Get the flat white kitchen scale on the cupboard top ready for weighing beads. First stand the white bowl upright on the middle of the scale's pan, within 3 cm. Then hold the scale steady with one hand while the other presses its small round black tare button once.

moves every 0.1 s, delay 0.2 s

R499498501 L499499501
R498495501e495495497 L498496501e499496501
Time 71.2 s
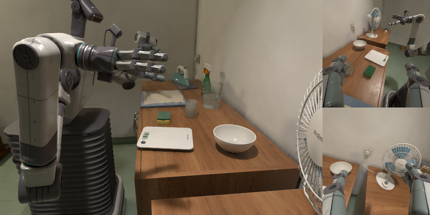C522 R497522356598520492501459409126t500425646i512574647m488574647e411599356 L484530508527536411406490467126t500575645i512426647m488426647e432585602

R497489500500500499500e485487494 L497489500500500499500e495487504
R496481500e478477492 L496481500e490476505
R495475500e477469492 L496475500e488470504
R496471501e480465491 L497472501e490467503
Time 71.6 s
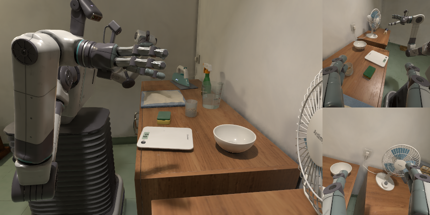C522 R497520356598520492501459409126t500425646i512574647m488574647e408596354 L483528508527536411406491467126t500575645i512426647m488426647e432582603

R499473501e484466491 L499473501500500500500e492469502
R501477500500500500500e486471494 L500477501e492473500
R501479500e486473496 L500479501e491475500
R499481501e488475497 L500481501e491476500
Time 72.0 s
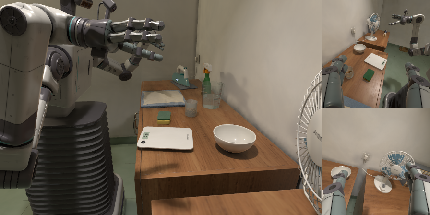C522 R496507356598519492501459409126t500425646i512574647m488574647e400582350 L482515508527536411406491468126t500575645i512426647m488426647e427568604

R498478501e489473496 L499479501e493475500
R499479501e490474496 L499480500e493476500
R500480501e490474496 L500481500e493476500
R500481501e490473496 L500481501e493477500
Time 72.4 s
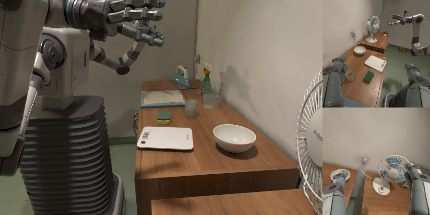C522 R496498356598519492500459409126t500425646i512574647m488574647e394570349 L482507508527536411406491468126t500575645i512426647m488426647e424557605

R500482501e490474496 L500482501e493478499
R500484501500500501500e489475497 L500484501e492478500
R500489500e488479499 L500490501500500501500e490481501
R500496501e491489499 L500497501e494491501
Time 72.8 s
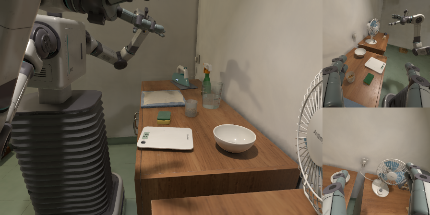C522 R496491356598520492501459409126t500425646i512574647m488574647e390559347 L483499508527536411406491468126t500575645i512426647m488426647e420547605

hold
L501500501
hold
R498497500
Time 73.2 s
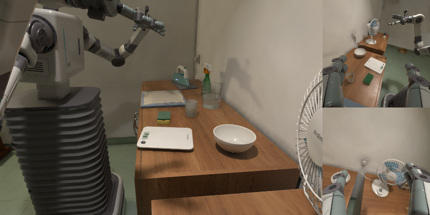C522 R497490356598520492501460409126t500425646i512574647m488574647e386553347 L483498508527536411406490468126t500575645i512426647m488426647e417542605

R498498501t500503500i500497500m500497500
R501504504503501501500t500509500i500491500m500491500
R505511507506503503500t500512500i500488500m500488500
R510517509510505505500t500510500i500489500m500489500
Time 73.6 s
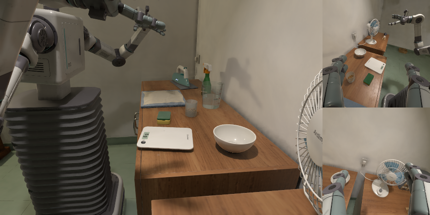C522 R497490356598520492501460408126t500427646i512572647m488572647e386553347 L484498508527536411406491468126t500575645i512426647m488426647e418542605

R513522512513506507500t500508499i500490499m500489499
R515526514514507508500t500506500i500489500m500489500
R515528515515507508500t500506500i500489500m500489500
R515528514515507508500t500506500i500488500m500488500
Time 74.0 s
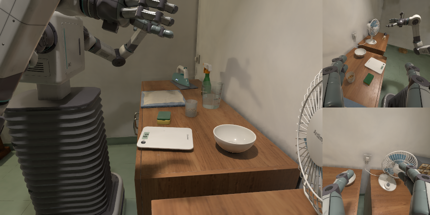C522 R502499360595530489496475403099t500440646i512557647m488556647e388552346 L484498509527536411406490468126t500575645i512426647m488426647e418542605

R515528514515508508500t500507500i500489500m500489500
R516529515516508508500t500508500i500488500m500488500
R516529514516507508500t500509500i500488500m500488500e518497500
R516528514515507508500t500509500i500495500m500495500e519499502
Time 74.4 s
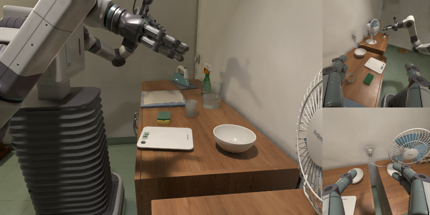C522 R510513367589545487486497401078t500448646i512543647m488543647e393549344 L484498508527536411406491468126t500575645i512426647m488426647e418542605

R516528514515507508500t500509500i500495500m500495500e519500503
R516529514516507508500t500509500e520503506
R516530514516507508500t500502500i500499500m500499500e520507510
R516529514516507508500t500509499i500491499m500491499e521509512
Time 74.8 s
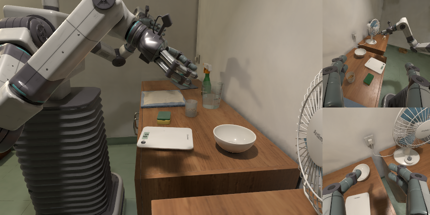C522 R517527372581558489475518405059t500458646i512535647m488535647e401548344 L484498509527536411406491468126t500575645i512426647m488426647e418542605

R516528514515507508500t500503500i500499500m500499500e520510514
R516530515516508508500t500505499i500496499m500497499e520512517
R516529514516508507500t500501500i500503500m500503500e519513519
R516529513515507507500e518514520
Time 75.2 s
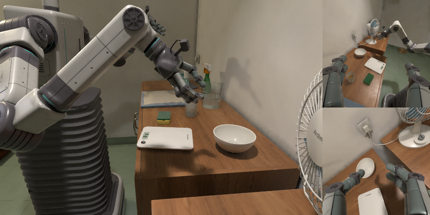C522 R525541379572569496461536415048t500465645i512530647m488530647e409552349 L484498509527536411406490468126t500575645i512426647m488426647e418542605

R516529513515507508500e517512521
R516530514516507508500e517512522
R516530514516508508500e516512522
R516530513515508508500e516511522
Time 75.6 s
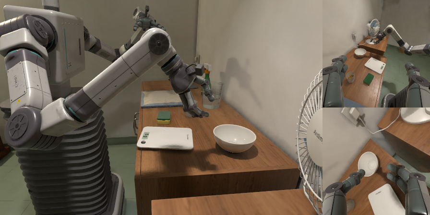C522 R532555385563577506447549431049t500466645i512532646m488532646e417557357 L484498509527536411406491468126t500575645i512426647m488426647e418542605

R517529513515507507500e515509522
R515528512515507507500e514508521
R513525511513506506500e513506519
R510518509510505505500e510503515
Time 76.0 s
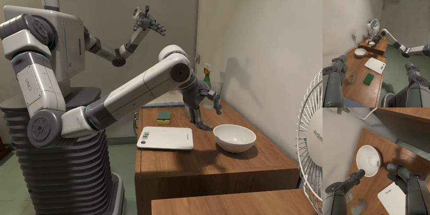C522 R539567390556581516435555447049t500466645i512533646m488532646e423562367 L484498509527536411406490468126t500575645i512426647m488426647e418542605

R507513507507504504500e508502512
R503506503
R500501501501500500500
hold
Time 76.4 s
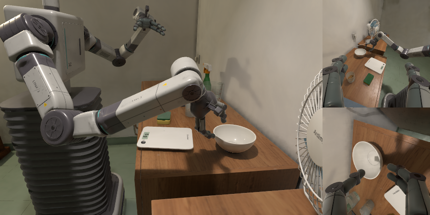C522 R544577394550583525427556462049t500466645i512533646m488532646e427564373 L484498509527536411406491468126t500575645i512426647m488426647e418542605

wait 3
R498497500
hold
R498497500
hold
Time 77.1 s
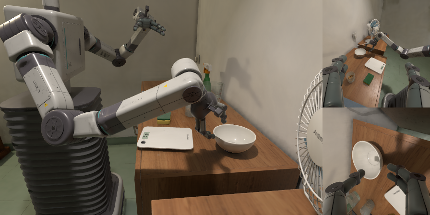C522 R544577394551582526427557462049t500466645i512533646m488532646e427564374 L484498509527536411406490468126t500575645i512426647m488426647e418542605

hold
R499499500
R502505502t500506500i500494500m500494500
R505512504t500512500i500489500m500489500
R509524507500501500500t500512500i500488500m500488500
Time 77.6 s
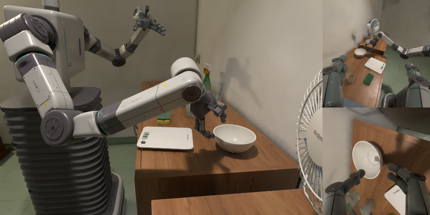C522 R544576394551582526427557462049t500466645i512533646m488532646e427564373 L484498509527536411406490468126t500575645i512426647m488426647e418542605

R512532508t500511500i500489500m500489500
R510532507t500508498i500494499m500494499
R507524505t500501500i500499500m500499500e503504512
R505516503t500503499i500498499m500498499
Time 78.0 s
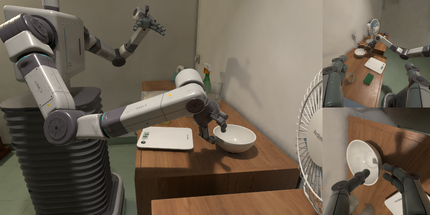C522 R548587397550583526426556463025t500478645i512521647m488521647e428565376 L484498509527536411406490468126t500575645i512426647m488426647e418542605

R503510503t500504499i500496499m500496499
R501504501t500506499
Rt500499501i500500501m500500501
R499498500t500503500i500498500m500498500
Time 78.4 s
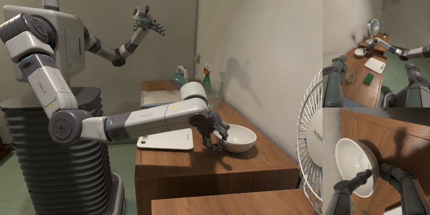C522 R551595398551582526426557463017t500483644i512517646m488517646e429567380 L484498509527536411406490468126t500575645i512426647m488426647e418542605

Rt500510496i500492498m500492498
Rt500503501i500497501m500497501
Rt500500502i500498501m500498501
Rt500497502i500501501m500502501
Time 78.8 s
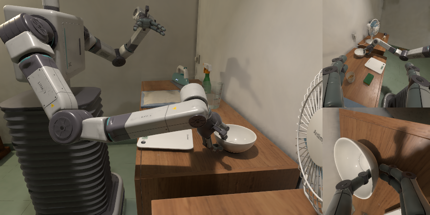C522 R551596398551582525427557463008t500488644i512514645m488514645e429567380 L484498509527536411406490468126t500575645i512426647m488426647e418542605

Rt500510496i500491497m500491497
Rt500519491i500485494m500485494
Rt500501502i500501501m500497501
R499498500t500501500i500498500m500499500
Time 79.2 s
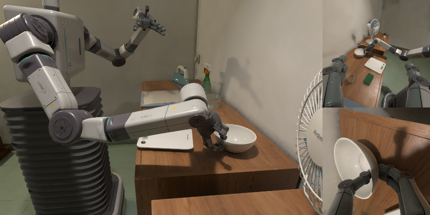C522 R551596398551582525426557463003t500490644i512511646m488511646e429567380 L484498509527536411406490468126t500575645i512426647m488426647e418542605

Rt500513493i500488495m500489495
Rt500525483i500478488m500479488
R499497500t500526482i500478488m500478488
R499492500t500526482i500477488m500478488
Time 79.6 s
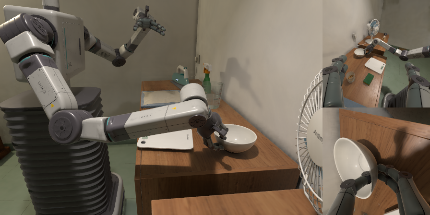C522 R551596398551582525426557463000t500493644i512509646m488509646e429567380 L484498509527536411406490468126t500575645i512426647m488426647e418542605

R499486500
R499477500
R499470500t500526483m500479489
R499471500
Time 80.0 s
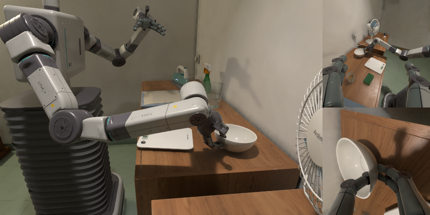C522 R551594398550583525426556463000t500495643i512508645m488507645e429566379 L484498509527536411406490468126t500575645i512426647m488426647e418542605

R498479500
R498488500e504500503
R499494500501500499500e502501504
hold
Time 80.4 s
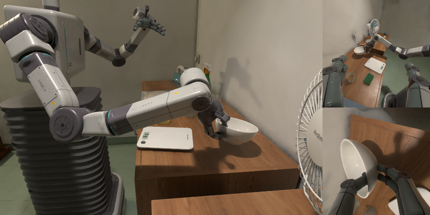C522 R551584398550583525426556463000t500494643i512507645m488507645e431563377 L484498509527536411406491468126t500575645i512426647m488426647e418542605

hold
R491496502 L497505495502499500500t500497500i500503500m500503500
R483494504500499499500 L496513489504498500500t500492500i500509500m500509500
R470492507500498499500 L495524482507497500500t500488500i500512500m500512500
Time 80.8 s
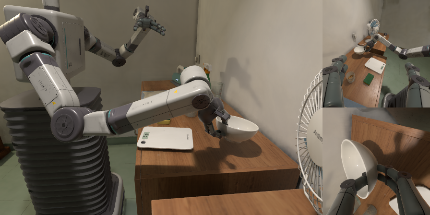C522 R551583398550582526426557463000t500494643i512507645m488507645e432564378 L484498509527536411406490468126t500575645i512426647m488426647e418542605

R460490510501497499500e474512493 L494534476509496499500t500489500i500511500m500511500
R453489513501497499500e469513493 L494540471511495499500t500492500i500511500m500511500
R452490513500497500500i500479489e468511492 L494541470512495500500t500494500i500511500m500511500
R450492514500497500500e467509492 L494541469512495500500t500495500i500511500m500511500
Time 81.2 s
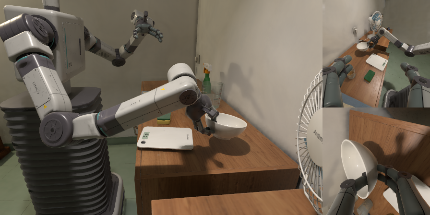C522 R540581401550582527428557461000t500494643i512507645m488507645e423568375 L483508501531545416407494463108t500563646i512438647m488438647e417542605

R450495513501497500500e465509493 L494542470512495500500t500494500i500511500m500511500
R450498514501497500500e463508495 L494542470512495500500t500493500i500504500m500504500
R450500513501497500500e461506496 L494541470512494500500t500492500i500504500m500504500
R450502513501496500500e459504498 L494540470512494499500t500491500i500503500m500503500
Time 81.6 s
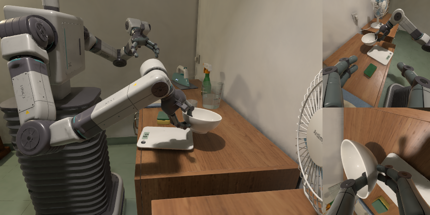C522 R519578407549582529429557458000t500494643i512507645m488507645e407572371 L481528488537558428410502456088t500556646i512451647m488451647e423543601

R452506513e458503500 L494542469512495499500t500499500i500504500m500504500
R468513509500498499500e467503502 L494541470512495500500t500488499i500513499m500513499
R484520505e478502503 L494542470512495500500t500499500i500501500m500501500
R494517502499499502500t500527481e493501502 L495541470512495500500t500494500i500503500m500503500
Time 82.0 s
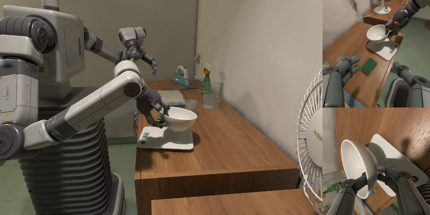C522 R498580413548582531431557455000t500494643i512507645m488507645e389574370 L479547475543570442414511450075t500548646i512455647m488455647e431546590

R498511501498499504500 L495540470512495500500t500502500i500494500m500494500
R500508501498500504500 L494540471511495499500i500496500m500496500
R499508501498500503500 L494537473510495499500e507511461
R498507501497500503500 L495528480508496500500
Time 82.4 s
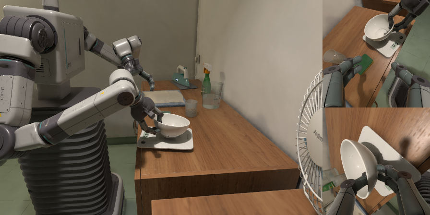C522 R493587414546584530431555453000t500494643i512507645m488507645e384574371 L477564463546578457418519446066t500543646i512460647m488460647e439550574

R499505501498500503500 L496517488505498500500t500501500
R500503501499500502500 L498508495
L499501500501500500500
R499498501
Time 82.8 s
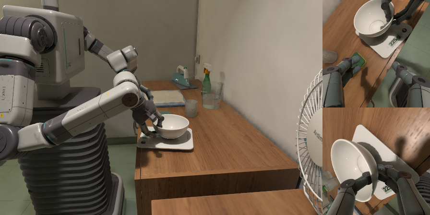C522 R493591414541587527427549452000t500495643i512508645m488508645e386574370 L475579452549583472422528444071t500545646i512456647m488456647e441554560

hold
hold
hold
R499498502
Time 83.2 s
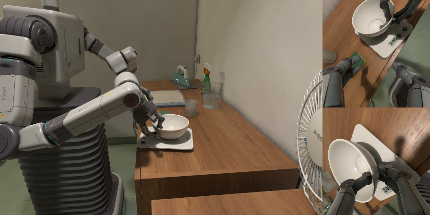C522 R494592414540588527427548451000t500495643i512508645m488508645e386574370 L475580452549583473422528445072t500545646i512456647m488456647e441554560

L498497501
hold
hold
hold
